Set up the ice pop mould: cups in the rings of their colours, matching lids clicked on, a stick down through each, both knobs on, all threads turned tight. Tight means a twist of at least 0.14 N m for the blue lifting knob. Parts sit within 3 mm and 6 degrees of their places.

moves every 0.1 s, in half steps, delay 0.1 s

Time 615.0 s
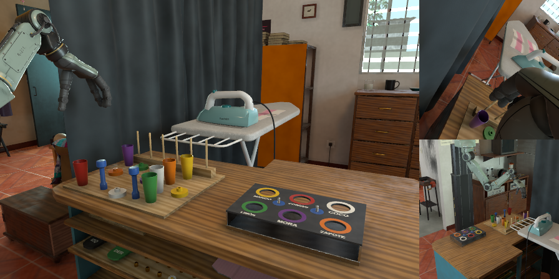C514 R396528488500600500563500578115t519487648i527625649m505626650r484626645e373519391

hold
B500500497
B500500488
B500500475
R503500499 B500500463
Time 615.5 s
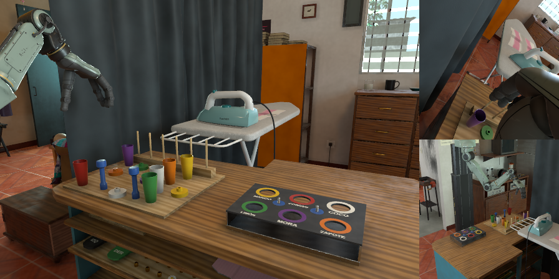C514 R399528487500600500565500576115t519487648i527625649m505626650r484626645e374519390

R504500499 B500500454
B500500447
R503498499 B500500443
B500500441
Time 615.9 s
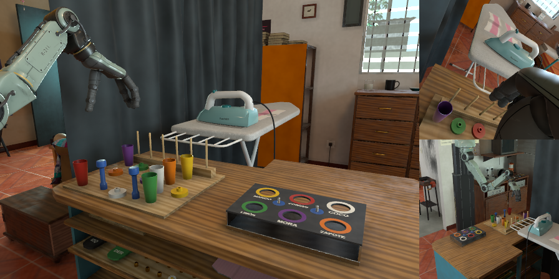C514 R425528478500600500575500566115t519487648i527625649m505626650r484626645e385519387

B500500441
B500500443
B500500449
B500500457
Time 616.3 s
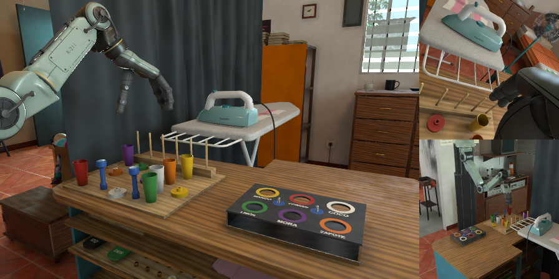C514 R453528463500600500586500552115t519487648i527625649m505626650r484626645e398519380

B500500467
R497500501 B500500478
B500500490
R497500503 B506500498
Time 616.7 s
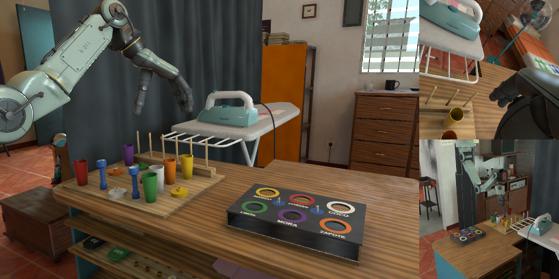C514 R466528453500600500590500544115t519487648i527625649m505626650r484626645e404519376

B517500501
B530500501
R508506502 B541500501
B549500500
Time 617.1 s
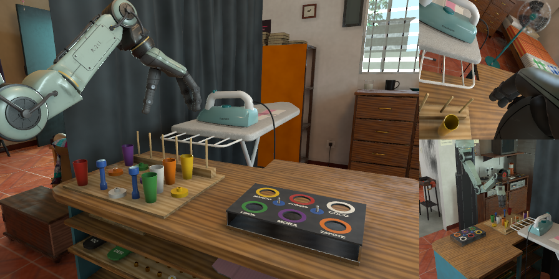C514 R473527458500600500590499544115t519487648i527625649m505626650r484626645e411519379

B551500500
B549500500
B544500500
B535500500
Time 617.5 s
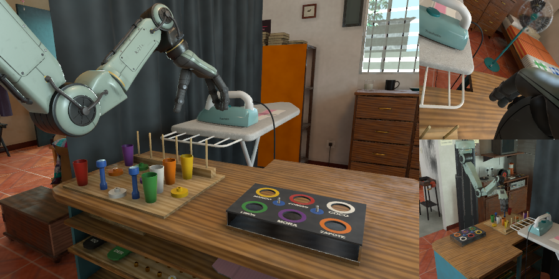C514 R494528468500600500590500544115t519487648i527625649m505626650r484626645e430519388

B523500500
hold
hold
hold
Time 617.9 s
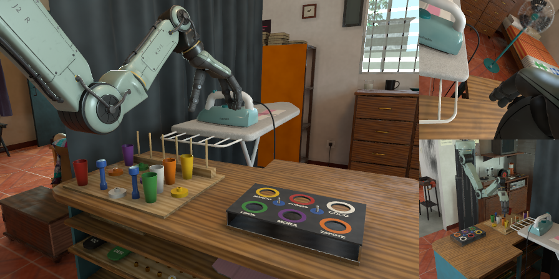C514 R502528471500600500590501544115t519487648i527625649m505626650r484626645e440519393

hold
hold
hold
hold
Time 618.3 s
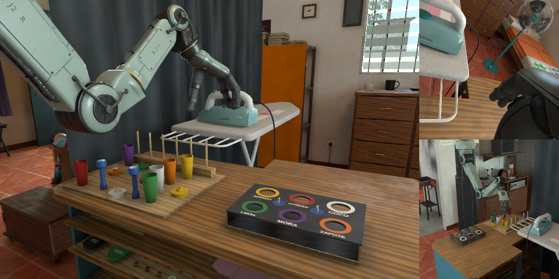C514 R501528471500600500590500544115t519487648i527625649m505626650r484626645e440519393

hold
hold
hold
R502500501
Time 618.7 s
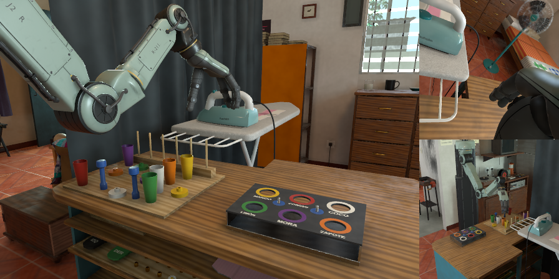C514 R501528471500600500590500544115t519487648i527625649m505626650r484626645e440519393

R500490500e500490500
R498472499e500474500
R498458499e500460500
R500452500e501454503
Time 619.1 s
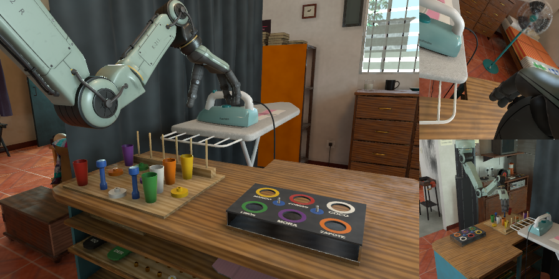C514 R501524471500600500590500544115t519487648i527625649m505626650r484626645e440517393

R500452500e501456503
R500458500e502460501
R500470500e499464497
R500486500e497478495
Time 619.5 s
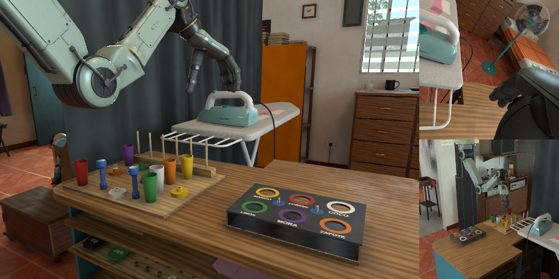C514 R501514471500600500590500544115t519487648i527625649m505626650r484626645e440507393

hold
hold
hold
hold
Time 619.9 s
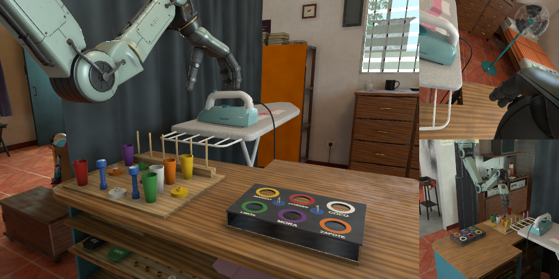C514 R501513471500600500590500544115t519487648i527625649m505626650r484626645e440504392

hold
Rr500498500
Ri502500500m501500500r500477500
Ri503500500m502500500r501439484
Rm503500500r502428449
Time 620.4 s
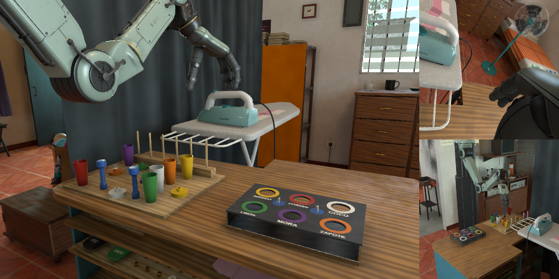C514 R501513471500600500590500544115t519487648i528625649m506626650r484611646e440504393

Rr502452438
Rr502484454
Rr501501484
Rr501500495
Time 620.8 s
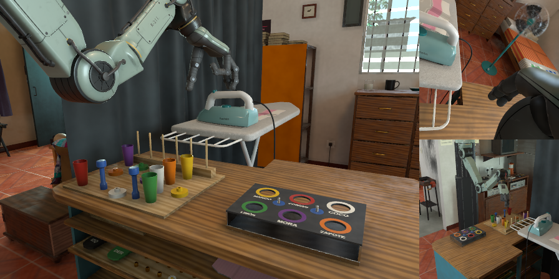C514 R501513471500600500590500544115t519487647i530625649m508626650r486548583e440504393

R501498498t500502501i500496501m500498500
R501488498t500505501i500492501m500495500r500499498
R497474497t500508501i500490500m500492500
R484468484500502500500t500510501i501490500m500490500
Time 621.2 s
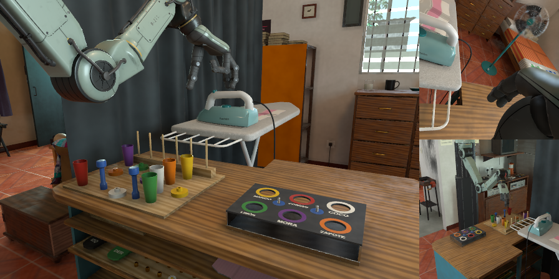C514 R501511471500600500590500544112t520490648i530618650m508622650r487548580e440504393

R467474466500504500500t500510501i501490500m500489500
R451510450500504500500i500490500m500489500
R439550440t500504499i500489500m500489500
R434574432497504501500t500503498i500489500m500489500
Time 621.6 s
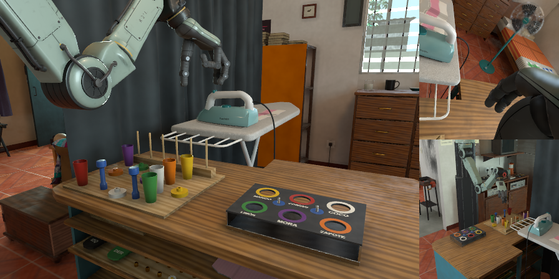C514 R493510463500600501591499542086t520502650i531605650m508609650r487548580e437507390

R430580429t500506499i500495500m500489500
R429584429499504502500t500509500i500496500m500495500
R427584426500504500500t500510500m500496500
R427582426498504499500t500501500i500499500m500499500
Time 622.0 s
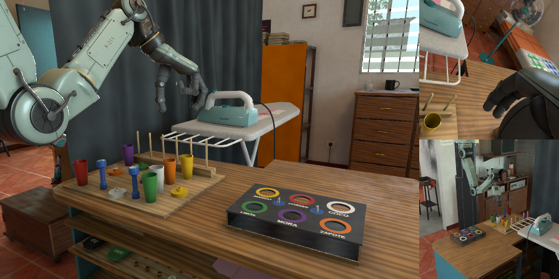C514 R477528447500600501592500539069t520509649i531597650m508598650r487548580e423519370

R430582429497504501500t500503500i500496500m500496500r500500498
R437578435499504502500t500501500i500499500m500499500r500500499
R446578445t500504500
R467580466499502502500t500500499r500500501
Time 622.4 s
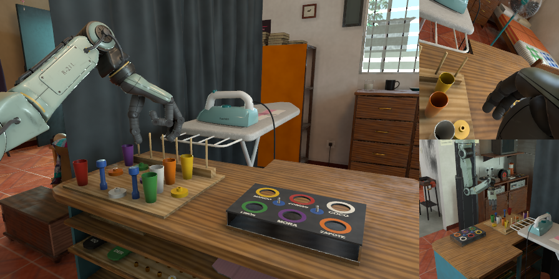C514 R462545432501600500593499536063t520513649i531595650m508595650r487548579e411525346

R486580485t500504500i500498500m500498500r500501500
R495562496500502500500t500501500i500501500m500501500r500500501
R498538499t500503500i500501500m500501500
R500516500
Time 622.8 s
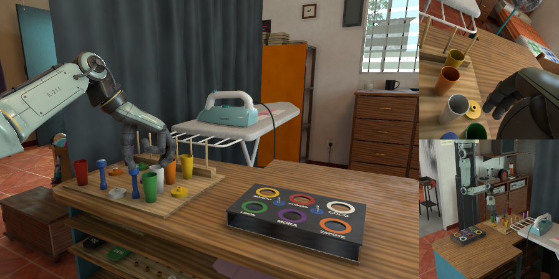C514 R459560429500600500594500535060t520516649i531595650m508595650r487549580e407525335

R500504500
hold
hold
R502508501t500503500i500496500m500496500
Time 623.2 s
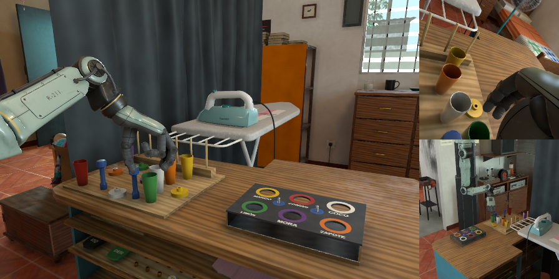C514 R459562429500600500594500535060t520517649i531596650m508596650r487548580e406525334

R502516501t500505500i500495500m500495500
R502528501i500495500m500495500
R502534501t499504500i500495500m500495500
R501530498t499504500i500495500m500495500
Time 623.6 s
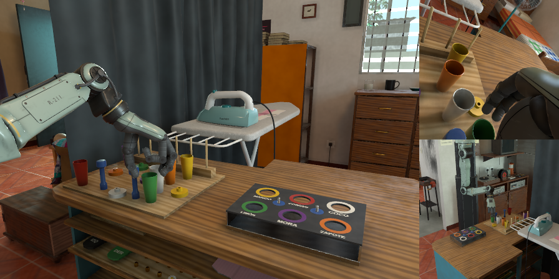C514 R459566429500600500594500535051t520521649i531591650m508591650r487548580e406525334

R500520500i500495500m500495500
R500510500t500504500i500495500m500495500
Rt500504500i500495500m500495500
Rt500504500i500495500m500495500
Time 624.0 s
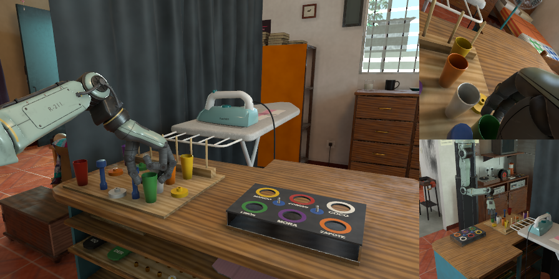C514 R460570429500600500594500535040t519525649i531584650m508584650r487548580e406525333

Rt500504500i500494500m500495500
Rt500499500i500494500m500495500
Rt500503499i500499499m500499499
Rt501508499i499499499m500499499r500500498
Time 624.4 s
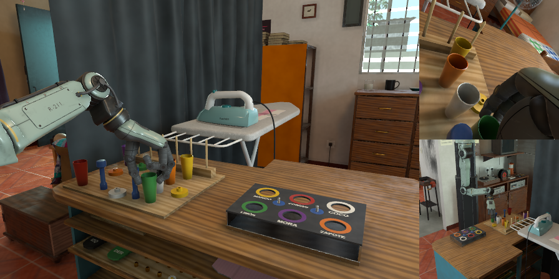C514 R460570429500600500594500535035t519525649i531579650m508579650r487548580e406525333

Rt501513498i499498499m500498499r500500496
R500498500t501511498i499496499
R500488500t501507499m500496499r500500496
R503476499t500506499r500500497
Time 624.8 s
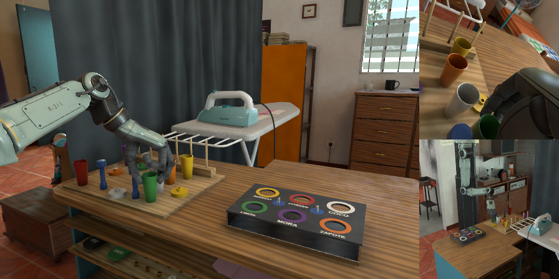C514 R460570429500600500594500535033t519529648i531581650m508581650r487548576e406525333

R510474495t500505499i500496499m500497499r500500497
R522478490499498502500r500500497
R547482479r500501497
R571484468500496500500t501505499i499497500
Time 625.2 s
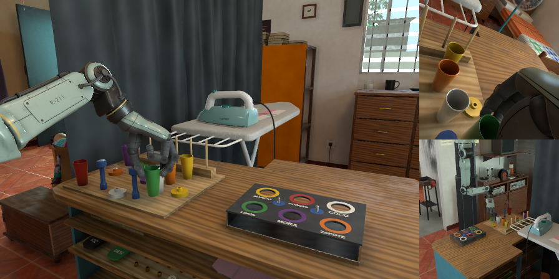C514 R463564427499600500593501536034t519528649i531580650m508581650r487548572e406525334

R588484461501496498500m500498499r500501498
R596484457499496497500r500501499
R598482456499494497500t500505499
R601482455501494498500
